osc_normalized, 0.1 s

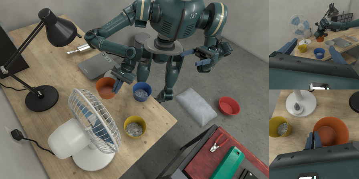R 497 -312 134, 52 -36 -78, -42 -90 13, 5. L 362 40 279, 40 -92 -7, -87 -35 -36, 110. Camera 926 -249 781, -57 4 -82, -6 99 9

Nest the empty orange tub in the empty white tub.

[-0.128, 0.010, 0.007, 0.000, -0.004, -0.102, 1.00, 0.000, 0.000, 0.000, 0.000, 0.000, 0.000, -1.00]
